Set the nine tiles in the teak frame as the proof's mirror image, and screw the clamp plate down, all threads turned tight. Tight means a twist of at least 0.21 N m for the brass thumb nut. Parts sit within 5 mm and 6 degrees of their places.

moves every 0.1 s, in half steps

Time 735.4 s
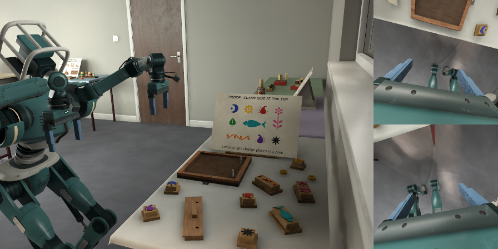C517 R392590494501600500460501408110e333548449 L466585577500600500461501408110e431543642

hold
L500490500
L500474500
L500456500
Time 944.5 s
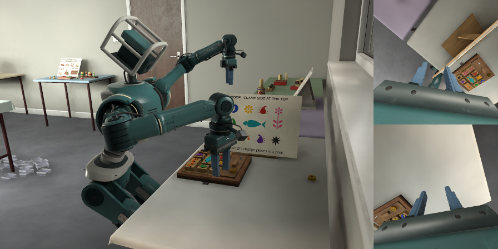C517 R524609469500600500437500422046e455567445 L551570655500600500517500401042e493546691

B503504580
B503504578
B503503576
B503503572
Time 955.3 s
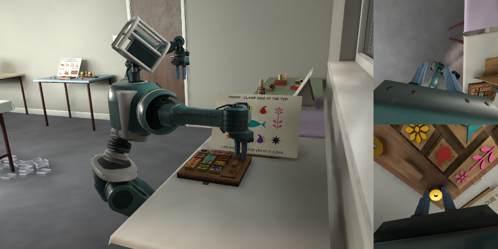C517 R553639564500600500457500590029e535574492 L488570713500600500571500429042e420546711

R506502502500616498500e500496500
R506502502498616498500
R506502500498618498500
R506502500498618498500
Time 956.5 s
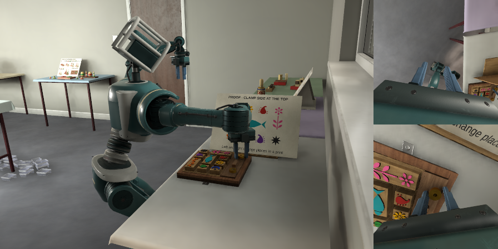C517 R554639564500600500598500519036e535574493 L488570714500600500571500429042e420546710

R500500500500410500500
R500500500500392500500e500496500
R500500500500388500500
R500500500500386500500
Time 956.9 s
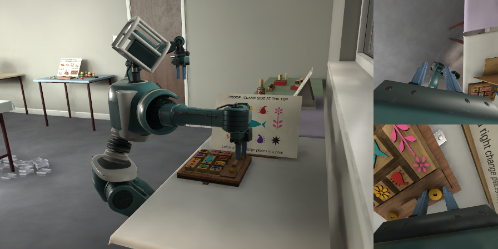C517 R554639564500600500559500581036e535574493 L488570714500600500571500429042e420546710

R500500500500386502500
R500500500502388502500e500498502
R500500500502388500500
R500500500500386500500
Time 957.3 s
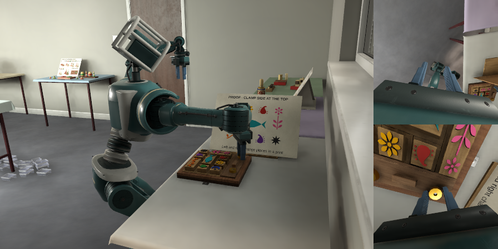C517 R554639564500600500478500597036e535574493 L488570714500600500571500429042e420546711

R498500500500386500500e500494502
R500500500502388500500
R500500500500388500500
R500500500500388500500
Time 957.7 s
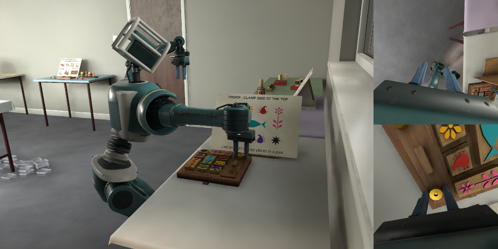C517 R554639564500600500412500547036e535574493 L488570714500600500571500429042e420546710

R500500500500386502500
R500500500500386502500e500498498
R500500500500388500500
R500500500500388500500
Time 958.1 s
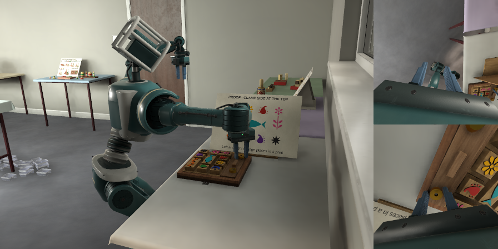C517 R554639564500600500407500464036e535574493 L488570714500600500571500429042e420546711

R500500500500388502500
R500500500500388502500e500498500
R500500500502386500500
R500500500502386500500
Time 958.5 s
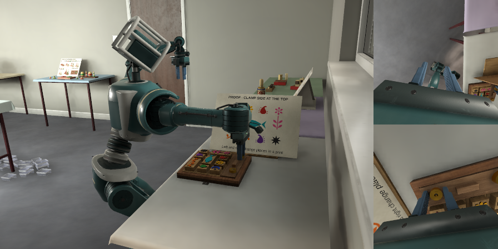C517 R554639564500600500466500406036e535574493 L488570714500600500571500429042e420546711

R500500500500394500482e500496500
R500500500500436500500
R500500500500478500500
hold
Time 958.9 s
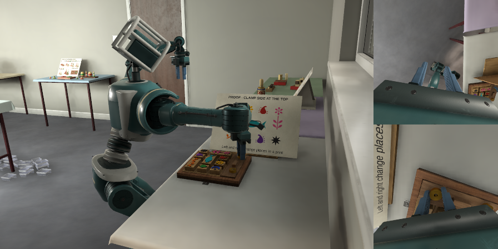C517 R554639564500600500516500401028e535574493 L488570714500600500571500429042e420546711

R500500500500508500500
R500500500500548500500
R500500500500590500500
R500500500500610500500e500496502
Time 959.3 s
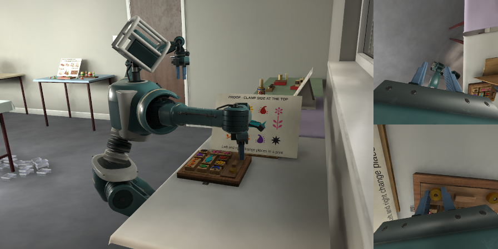C517 R554639564500600500481500402027e535574493 L488570714500600500571500429042e420546711

R500500500500612500500
R500500500500612500500
R500500502498612500500
R500500502498614500500
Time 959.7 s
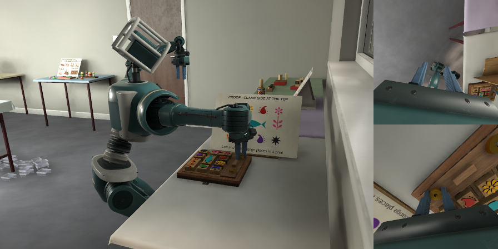C517 R554639564500600500414500449027e535574493 L488570713500600500571500429042e420546710

R502500502500614500500e502498504
R502500502500612500500
R502500502500612500500
R502500502500614498500e500500500
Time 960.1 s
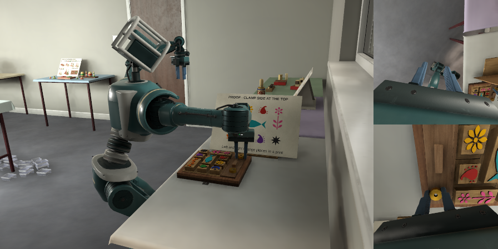C517 R554639564500600500405500532027e535574492 L488570714500600500571500429042e420546711

R502500502498614498500
R502500502500614500500
R504500502500612498500e500496500
R504500502498612498500
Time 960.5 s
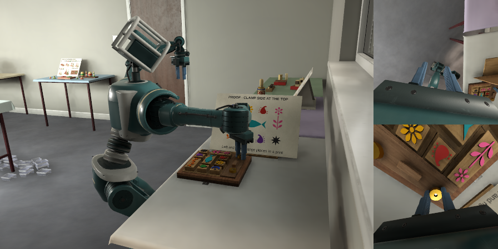C517 R554639564500600500462500593027e535574493 L488570714500600500571500429042e420546711

R504500502498614498500
R504500500498614498500
R504500500498614498500e502498504
R504500500498614498500
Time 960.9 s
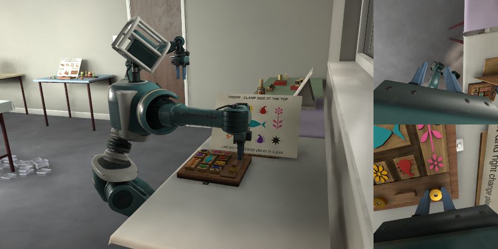C517 R554639564500600500546500589027e535574492 L488570714500600500571500429042e420546710

R504500500498612500500
R504500500498612500500
R502500500498606500500e502498504
R502500500498566500500
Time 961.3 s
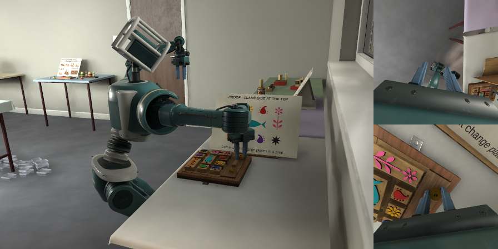C517 R554639564500600500597500526027e535575492 L488570714500600500571500429042e420546710

hold
R502500500498504500500
hold
hold
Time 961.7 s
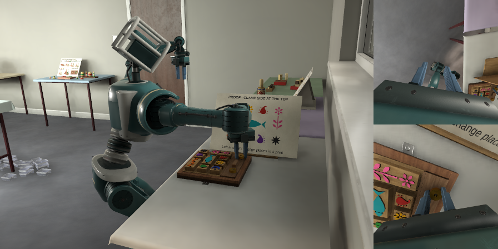C517 R554639564500600500599500516027e535574493 L488570714500600500571500429042e420546710

R502500500500498500510
R502500500500498500509
hold
hold
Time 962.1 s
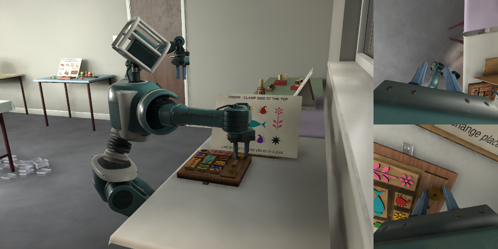C517 R554639564500600500599500516036e535574493 L488570714500600500571500429042e420546710

R500502498500492500500
R500502498500454500500
R500500500500412500500
R500498500500392500500e500494500
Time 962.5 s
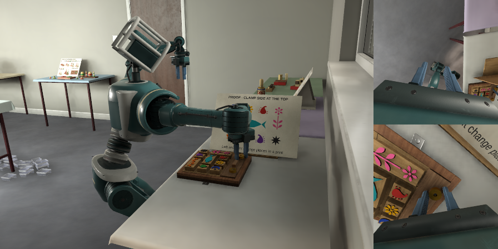C517 R554639564500600500587500549036e535575493 L488570714500600500571500429042e420546710

R500500500500388500500
R500500500500388500500
R500500500500388500500
R500500500500388500500e500494502
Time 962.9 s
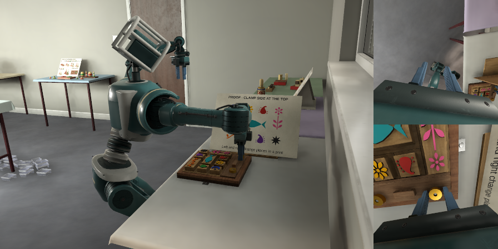C517 R554639564500600500521500598036e535575493 L488570714500600500571500429042e420546711

R500500500500390500500
R500498500500390500500
R500500500500388502500
R500502500500388502500
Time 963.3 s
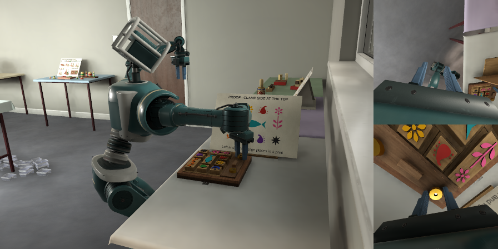C517 R554639564500600500441500581036e535574493 L488570714500600500571500429042e420546710

R500500500502388500500e498496498
R500500500502388500500
R500498500500390500500
R500500500500390500500
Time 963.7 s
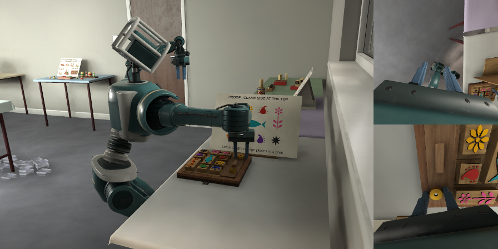C517 R554639564500600500400500510036e535574493 L488570714500600500571500429042e420546710

R500500500500388500500
R500500500500388500500e500494500
R500500500500388502500
R500500500500388502500
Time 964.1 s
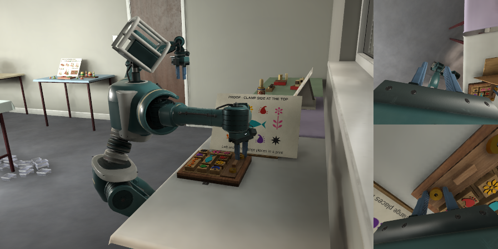C517 R554639564500600500427500432036e535574493 L488570714500600500571500429042e420546710

R500502500500390500500
R500500500500390500500
R500500500500388500500e500496500
R500500500500388502500
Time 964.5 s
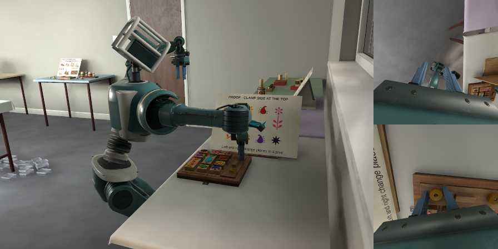C517 R554639564500600500503500400036e535574493 L488570714500600500571500429042e420546710

R500500500500388502500
R500500500500388500500
R500500500500396500482e500498500
R500500500500436500500
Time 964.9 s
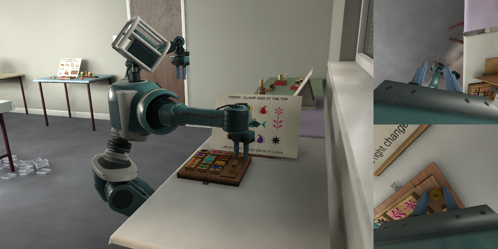C517 R554639564500600500575499434033e535574493 L488570714500600500571500429042e420546711

R500500500500478500500
hold
R500500500500508500500
R500500500500548500500
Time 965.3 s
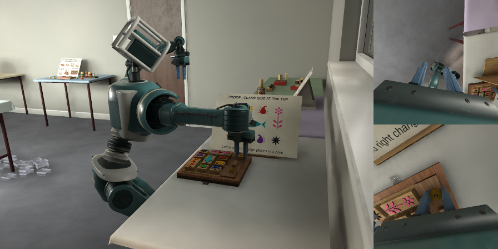C517 R554639564500600500580500440027e536574493 L488570714500600500571500429042e420546711

R500500500500590500500
R500500500500608500500e500494502
R500500500500610500500
R500500500500612500500
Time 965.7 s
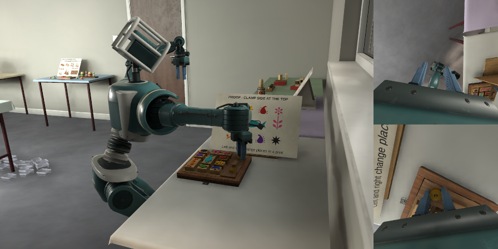C517 R554639564500600500518500402027e535574493 L488570714500600500571500429042e420546710

R500500500500612500500
R500500500500612498500
R500500500498612498500e502498504
R500500502498610500500
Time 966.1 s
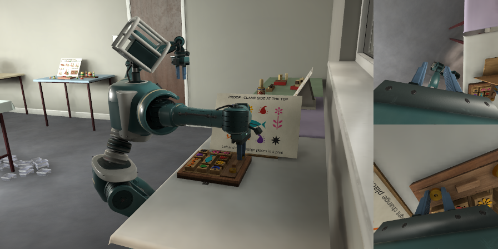C517 R554639564500600500438500422027e535574493 L488570713500600500571500429042e420546710

R500500502500610500500
R500500502500612500500e500498500
R500500502500612500500
R502500502500612500500
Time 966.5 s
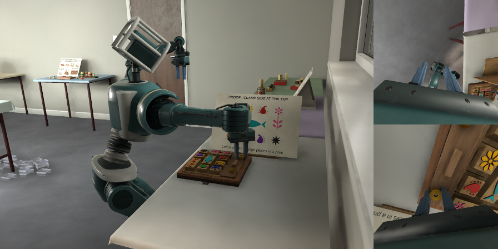C517 R554639564500600500400500494027e535574492 L488570714500600500571500429042e420546710

R502500502498612500500
R502500502498612500500e502498502
R502500502500612498500
R502500502500610498500
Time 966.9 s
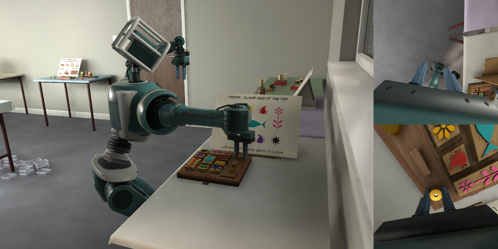C517 R554639564500600500429500571027e535574492 L488570714500600500571500429042e420546710

R504500502500610500500e502494506
R504500502498612498500
R504500502498612498500
R504500500498612498500
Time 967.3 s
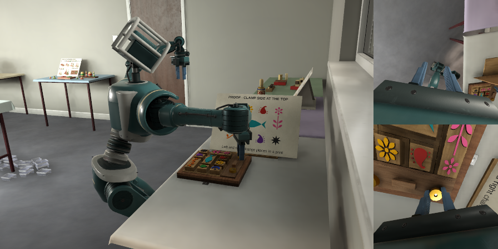C517 R554640564500600500506500600027e535574493 L488570714500600500571500429042e420546710

R504500500498612498500
R504500500498612498500
R504500500498612500500e502498502
R504500500498612500500
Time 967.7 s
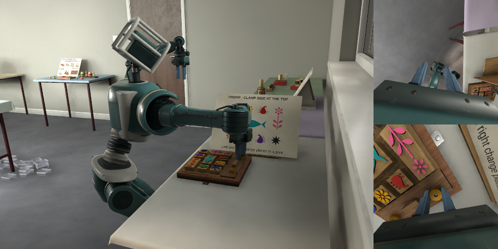C517 R554640564500600501579500562027e535575492 L488570714500600500571500429042e420546710

R504500500498604500500
R502500498498564500500
R502500498498524500500
hold
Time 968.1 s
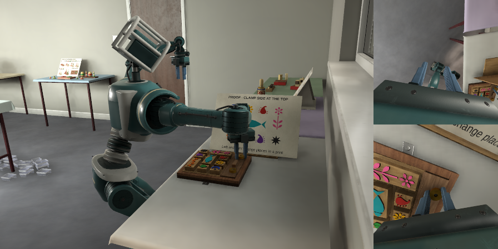C517 R554640564500600501599500516027e535575492 L488570714500600500571500429042e420546711

hold
R502500498498498500510
R502500498498498500509
hold
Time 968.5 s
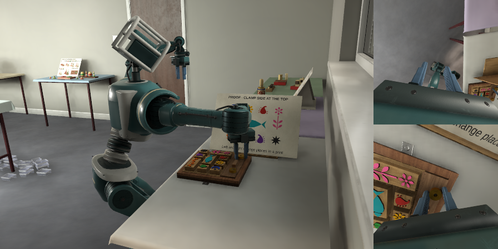C517 R554640564500600500599500516036e535575492 L488570714500600500571500429042e420546711

hold
R500500500500492500500
R500500500500454500500e500492502
R500500500500412500500
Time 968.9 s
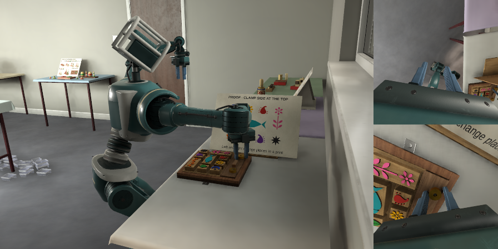C517 R554640564500600500595500531036e535574493 L488570714500600500571500429042e420546710

R500500502500392500500
R500500500500388500500
R500500500500388500500
R500500500500388500500e500494500
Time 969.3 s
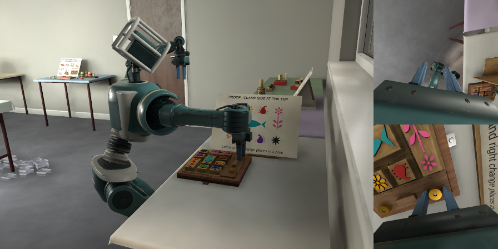C517 R554640564500600500541500591036e535575493 L488570714500600500571500429042e420546710

R500500500500388502500
R500500500500390502500
R500502500500390500500
R500500500502388500500
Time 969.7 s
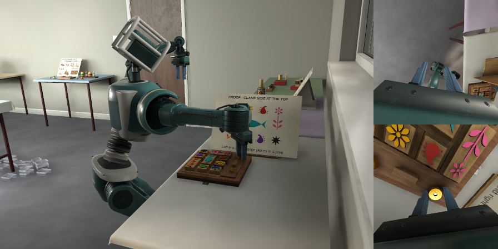C517 R554640564500600499460501591036e536575493 L488570714500600500571500429042e420546711

R500500500502388500500e498496498
R500500500500388500500
R500500500500388500500
R500500500500390502500
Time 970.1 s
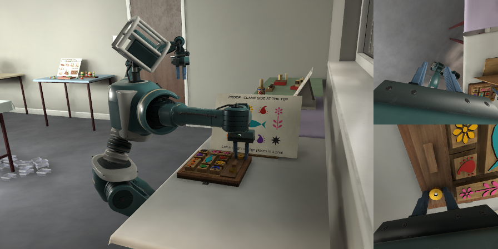C517 R554640564500600500405500530036e536574493 L488570714500600500571500429042e420546711

R500500498500390502500e500494502
R500500500500388500500
R500498500502388500500
R500500500502388500500
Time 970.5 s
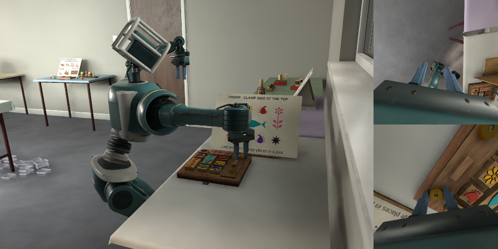C517 R554640564500600500414500449036e535574493 L488570714500600500571500429042e420546710

R500500500500388500500
R500500500500388500500e500494500
R500500500500390500500
R500500500500390500500
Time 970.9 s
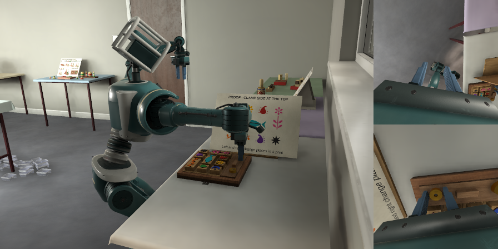C517 R554640564501600500482500402036e535574493 L488570714500600500571500429042e420546710

R500502500500388502500
R500500500500388502500
R500498500500388500500e500494500
R500500500500396500482
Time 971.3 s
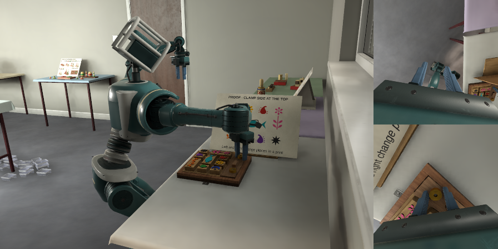C517 R554640564500600500562500421036e535574493 L488570714500600500571500429042e420546710

R500500502500436500500
R500502500500478500500
hold
R502500500500508500500
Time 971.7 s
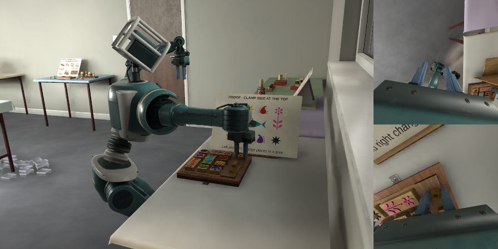C517 R554640564500600500582500442027e536574493 L488570714500600500571500429042e420546710

R502500500500548500500
R502500500500590500500
R500500500500608500500e500496502
R500500500498612498500
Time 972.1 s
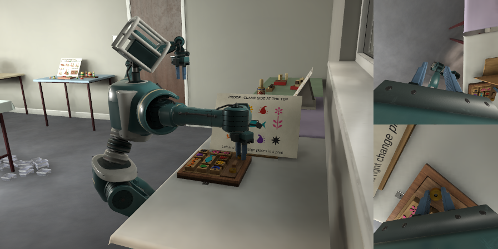C517 R554640564500600500538500408027e535574493 L488570714500600500571500429042e420546710

R500500500498612500500
R500500500498612500500
R500500500498612500500
R500500500498610500500e502498504
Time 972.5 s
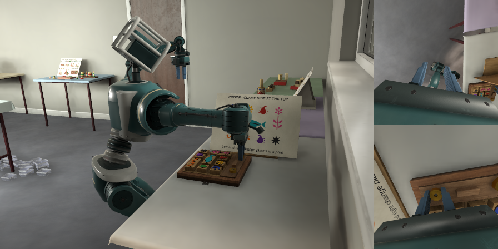C517 R554640564500600500456500410027e535574492 L488570713500600500571500429042e420546710

R500500500498610500500
R500500502498612500500
R500500502498612500500e502498502
R502500502498612500500
